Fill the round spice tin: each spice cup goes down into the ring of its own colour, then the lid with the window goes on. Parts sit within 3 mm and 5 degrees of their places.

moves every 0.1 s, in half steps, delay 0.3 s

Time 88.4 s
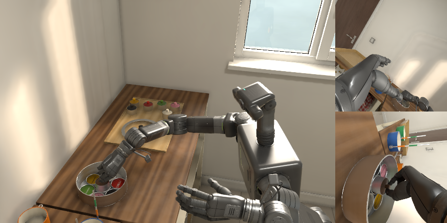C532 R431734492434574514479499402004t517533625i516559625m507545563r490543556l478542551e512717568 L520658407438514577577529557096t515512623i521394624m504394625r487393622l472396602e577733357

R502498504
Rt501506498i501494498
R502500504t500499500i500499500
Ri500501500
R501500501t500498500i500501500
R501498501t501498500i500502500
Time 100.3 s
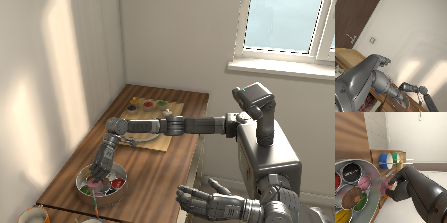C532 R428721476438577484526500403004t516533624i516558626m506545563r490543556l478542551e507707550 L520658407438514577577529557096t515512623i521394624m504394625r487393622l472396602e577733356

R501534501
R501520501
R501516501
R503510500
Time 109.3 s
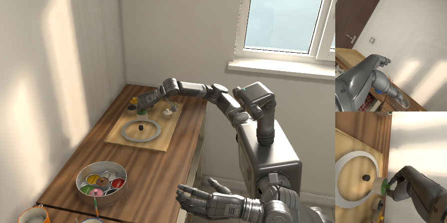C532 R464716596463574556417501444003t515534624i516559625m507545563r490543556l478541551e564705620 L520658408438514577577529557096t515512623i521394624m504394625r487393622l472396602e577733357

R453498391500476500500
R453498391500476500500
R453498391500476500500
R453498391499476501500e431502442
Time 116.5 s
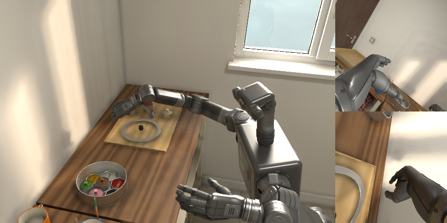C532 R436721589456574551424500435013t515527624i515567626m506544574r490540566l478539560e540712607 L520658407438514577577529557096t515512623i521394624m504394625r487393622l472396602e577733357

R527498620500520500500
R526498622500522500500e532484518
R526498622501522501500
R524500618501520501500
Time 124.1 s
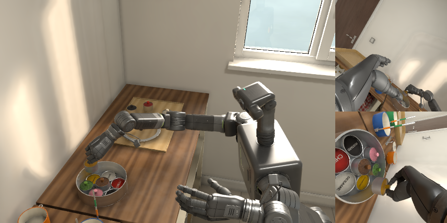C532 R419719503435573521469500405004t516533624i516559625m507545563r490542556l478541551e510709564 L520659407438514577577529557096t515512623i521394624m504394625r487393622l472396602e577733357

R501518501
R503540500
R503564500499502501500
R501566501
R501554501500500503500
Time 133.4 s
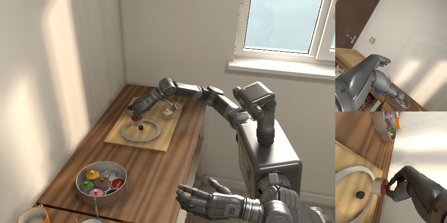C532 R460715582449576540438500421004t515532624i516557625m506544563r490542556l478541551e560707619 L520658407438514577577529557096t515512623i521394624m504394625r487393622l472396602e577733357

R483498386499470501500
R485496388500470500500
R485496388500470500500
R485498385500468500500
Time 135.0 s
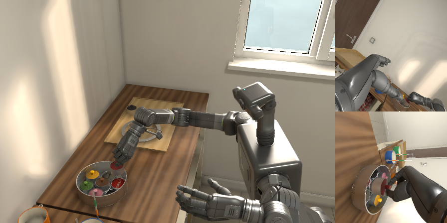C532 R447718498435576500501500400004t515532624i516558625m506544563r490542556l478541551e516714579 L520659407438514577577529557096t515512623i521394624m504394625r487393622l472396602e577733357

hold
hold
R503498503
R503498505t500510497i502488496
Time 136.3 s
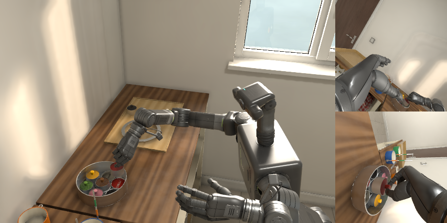C532 R447719498435576500500501400004t517533624i516559626m506545563r490543555l478542551e516714578 L520659407438514577577529557096t515512623i521394624m504394625r487393622l472396602e577733357

R503534503
R501522501
R501516501
R501510501
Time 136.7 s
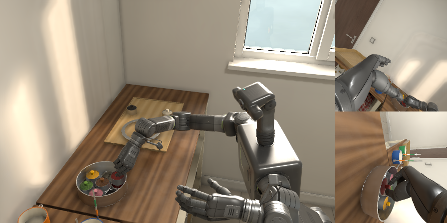C532 R447731497434575502500503400004t517533624i516559626m506545563r490543555l478542551e518720579 L520659407438514577577529557096t515512623i521394624m504394625r487393622l472396602e577733357

hold
hold
hold
R503500503t500505498i501494498
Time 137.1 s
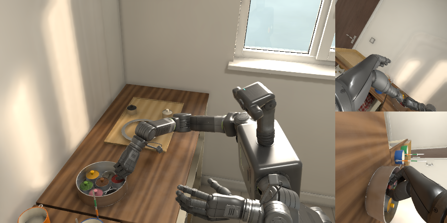C532 R447735497434575502500502400004t517533624i516559626m506545563r490543555l478542551e519723579 L520659407438514577577529557096t515512623i521394624m504394625r487393622l472396602e577733357

Rt500501500i500499500
Rt500499500i500501500
Rt501499500i500502500
R500498503t501498500i500502500
R500490503t501497500i500503500
R501470501t499496500i499506499m500498503r500498503l500498503
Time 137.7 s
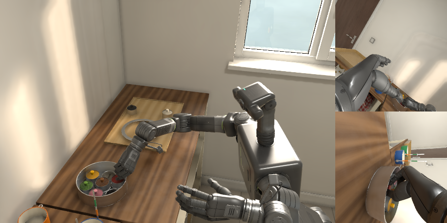C532 R447736497434575502500502400006t516532624i516560626m506545563r490543555l478542551e519723579 L520659407438514577577529557096t515512623i521394624m504394625r487393622l472396602e577733357

R503448503t498499500i499503499m500499503r500498506l500499503
R505430510500502500500t498498500i499504500m500499507r500499504l501497505
R510422522500506500500r500499507l501499505
R521440551500516500500i500501500l500500503
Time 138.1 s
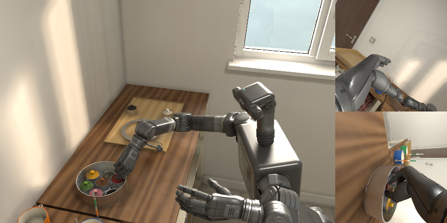C532 R447733497434575502500503400011t516528624i516564626m506544565r490541557l478541552e518722579 L520659407438514577577529557096t515512623i521394624m504394625r487393622l472396602e577733357

R534470579499524499500m500500502l500500503
R543492602499532499500m500500502r500500502e550494579
R544498606497534500500m500500502
R544498606499534501500m500500502l501500501
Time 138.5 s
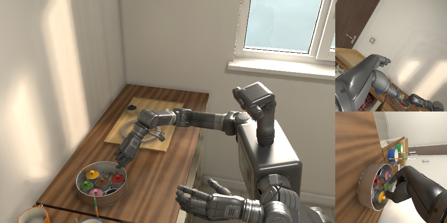C532 R450721503434575506494503400013t515527624i515567626m506544570r490540564l478540557e518716581 L520659407438514577577529557096t515512623i521394624m504394625r487393622l472396602e577733357

R546498608499534499500m500500502
R546500611500534497500m500500502
R545500609499534499500
R544500606500534500500l500499501
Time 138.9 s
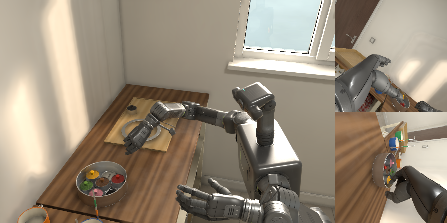C532 R458720524437575519472501404013t515527624i515567625m507543572r490540566l479540559e528715596 L520658407438514577577529557096t515512623i521394624m504394625r487393622l472396602e577733357

R545500609500534500500
R545500609499534499500
R543500608499532499500
R543498608499534499500
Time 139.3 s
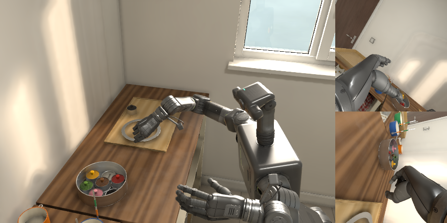C532 R466721545443576532451500413013t515527624i515567625m507543574r490540566l479539559e543713609 L520658407438514577577529557096t515512623i521394624m504394625r487393622l472396602e577733357

R543498608500534497500
R543500605500534497500
R543500608500534500500
R545500609500534500500
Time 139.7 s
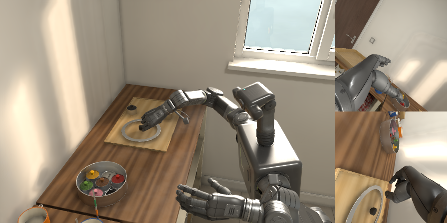C532 R475721567452577543433500426013t515527624i515567625m507543574r490540566l479539560e560708618 L520658407438514577577529557096t515512623i521394624m504394625r487393622l472396602e577733357

R542498609499534499500
R542500609499534499500
R542502607499532499500e576462496
R542504607500532500500e572462492
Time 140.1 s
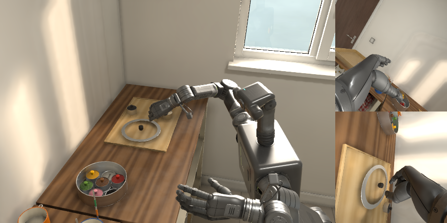C532 R484721588463577552418500443013t515527624i515567625m507543574r490540566l479539560e579699623 L520658407438514577577529557096t515512623i521394624m504394625r487393622l472396602e577733357

R542506607500530500500e566468489
R542520607499528499500
R538528598499522499500
R529532576
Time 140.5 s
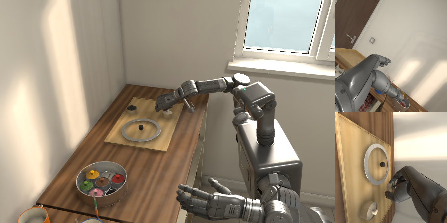C532 R492722610476578558407500462013t515527624i515567625m507543574r490540566l479539560e595691623 L520658407438514577577529557096t515512623i521394624m504394625r487393622l472396602e577733357

R520526553
R510516525500502500500
R503506508
hold
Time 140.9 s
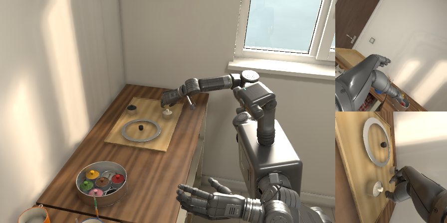C532 R499727627484578560404500474013t515527624i515567625m507543574r490540566l479539560e605685620 L520658408438514577577529557096t515512623i521394624m504394625r487393622l472396602e577733357

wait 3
R497498497
R496500496
hold
hold
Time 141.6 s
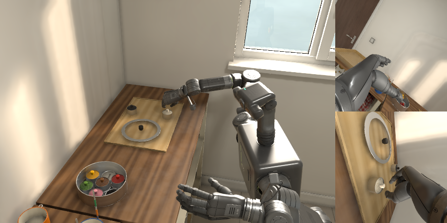C532 R500729629484578560403500474013t515527624i515567625m507543574r490540566l479539560e607684620 L520658408438514577577529557096t515512623i521394624m504394625r487393622l472396602e577733357

hold
R497510500503500500500
R496524502t500503500i500497500
R496530502t500505500i500495500
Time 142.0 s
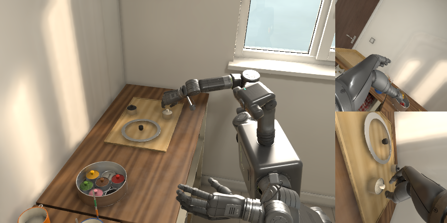C532 R499729629484578560403500474013t515527624i515567625m507543574r490540566l479539560e607684620 L520658408438514577577529557096t515512623i521394624m504394625r487393622l472396602e577733357

R497524503i500495500
R499514501500498500500t500504500i500495500
Rt500504500i501495500
Rt500504500i501495500
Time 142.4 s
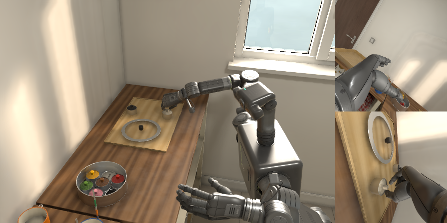C532 R499732629484578561403500474010t515529624i515565626m507543574r490540566l479539560e606685620 L520658408438514577577529557096t515512623i521394624m504394625r487393622l472396602e577733357

Rt500501499i500498499
Rt501505498i501494498m500500499r500500499l500501499
R499496499t501509497i501490497m500500497r500500497l501500497
R499476499t501512496i502489496
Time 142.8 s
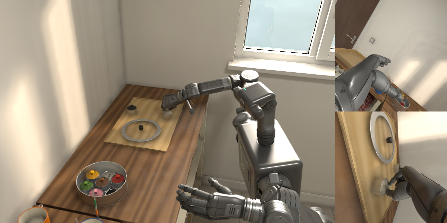C532 R499734630483578561404500474004t515533625i516560626m507543574r490540566l479539560e606685620 L520658408438514577577529557096t515512623i521394624m504394625r487393622l472396602e577733357

R498450496t501511497m500500497r500500497l501500497
R492418488t501512497m500500497r500500497l501500497
R486406471500498500500m500500497e481512507
R470422444500488500500m500500497r500500497l500500498e460524512
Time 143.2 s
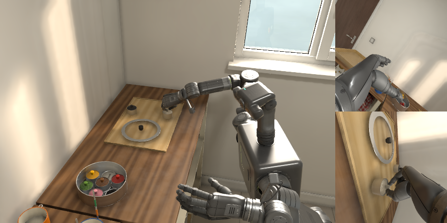C532 R499732629484578561404500474003t515533624i516558625m507543571r490540563l479539557e606684620 L520658408438514577577529557096t515512623i521394624m504394625r487393622l472396602e577733357

R456452418500480500500i501489497m500500497r500500497l500500498
R446480401501476499500
R444492394501476499500m500500497r499501498l500501498
R443498390500474500500
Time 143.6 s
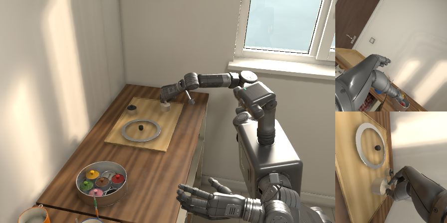C532 R496718624482578560404500471003t515534624i516559625m507544568r491540560l480539555e603686621 L520658408438514577577529557096t515512623i521394624m504394625r487393622l472396602e577733357

R443498393499476501500
R444498394500476500500m500501498r500501499l500501499
R444498394500476500500
R444498394501476501500
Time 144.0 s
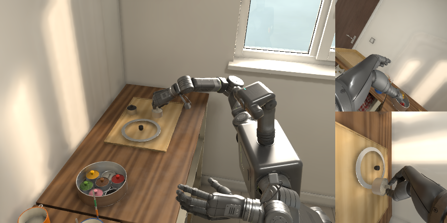C532 R486715604473578557410501456003t515534624i516559626m507544565r490540558l479540552e587694623 L520658408438514577577529557096t515512623i521394624m504394625r487393622l472396602e577733357

R444498391500476500500r500502499l500501499e390542464
R446498393500476500500
R444498394499476501500
R444498394499476501500
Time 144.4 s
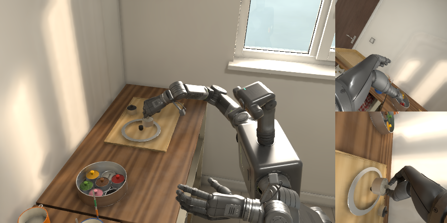C532 R473715581463578551420500440003t515534624i516559626m507545563r490541557l478541551e565706620 L520658408438514577577529557096t515512623i521394624m504394625r487393622l472396602e577733357

R444498394500476500500
R446498393500476500500
R446498393500474503500
R446498395500476503500
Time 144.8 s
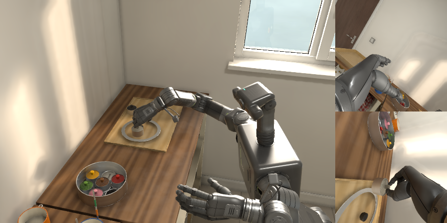C532 R462715560455578544430500428003t515534624i516559626m507545563r490543556l478542551e545712611 L520658407438514577577529557096t515512623i521394624m504394625r487393622l472396602e577733357

R446498395499476501500
R447498397500476500500
R446500395500476500500
R446504398499480501500
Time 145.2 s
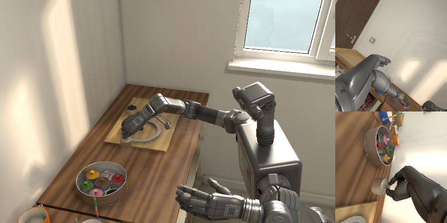C532 R450715539449578536443500418003t515534624i516559626m507545563r490543556l478542551e529714597 L520659407438514577577529557096t515512623i521394624m504394625r487393622l472396602e577733357

R449508401499484501500
R460510422
R471508445
R486506474
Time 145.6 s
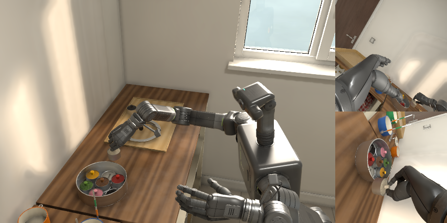C532 R441716520445578529454501411003t515534624i516559626m507545563r490543556l478542551e518714582 L520659407438514577577529557096t515512623i521394624m504394625r487393622l472396602e577733357

hold
R501498501
hold
hold
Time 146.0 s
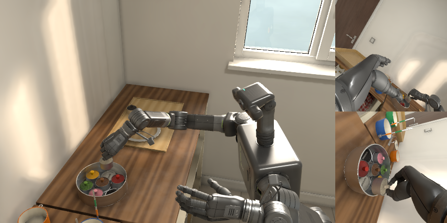C532 R434718508443578527457501410003t515534624i516559626m507545563r490543556l478542551e513714571 L520659407438514577577529557096t515512623i521394624m504394625r487393622l472396602e577733357

hold
hold
R504496504
R506496505
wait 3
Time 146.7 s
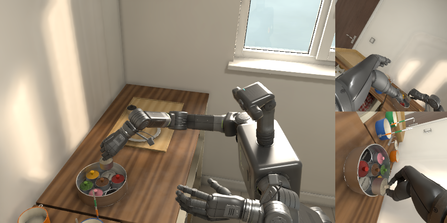C532 R434718508443578527457500409003t515534624i516559626m507545563r490543556l478542551e513714571 L520659407438514577577529557096t515512623i521394624m504394625r487393622l472396602e577733357

R501520501e505506507
R501542501499500501500
R502562504
R502564504496498502500
R503552503
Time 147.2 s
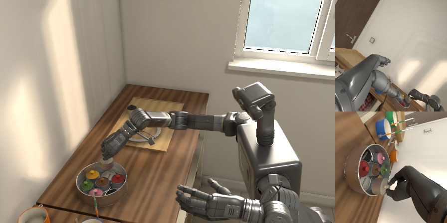C532 R435719508443578527458500409003t515534624i516559626m507545563r490543556l478542551e513714572 L520659407438514577577529557096t515512623i521394624m504394625r487393622l472396602e577733357

R504536501
R501520501
R501516501
R501510501
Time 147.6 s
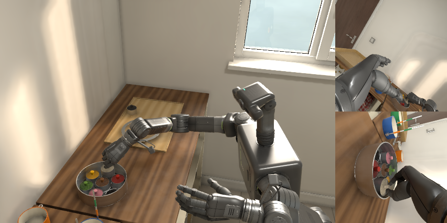C532 R434731508442578525458498409003t515534624i516559626m507545563r490543556l478542551e516721575 L520659407438514577577529557096t515512623i521394624m504394625r487393622l472396602e577733357

R503504503
hold
hold
hold
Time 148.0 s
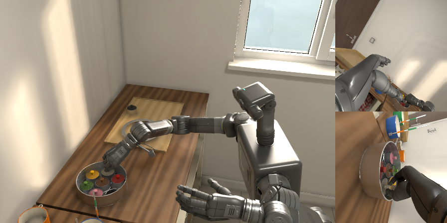C532 R435735508442578525458498409003t515534624i516559626m507545563r490543556l478542551e517723575 L520659407438514577577529557096t515512623i521394624m504394625r487393622l472396602e577733357

R501500501t500505498i501494498
Rt501500500i500499500
Rt500499500i500501500
Rt500499500i500502500
R500498503t500498500i500502500
R500490503t500498500i499503500
